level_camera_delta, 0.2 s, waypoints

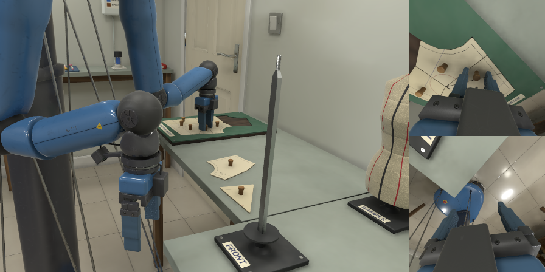R -102 383 576, 0 100 0, -19 0 -98, 94. L 20 423 1362, 0 100 0, -60 0 -80, 38. Base. Camera 456, 1 32 95, 100 -3 0

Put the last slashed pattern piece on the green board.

R500500500 L501486495500498500500 B500500500
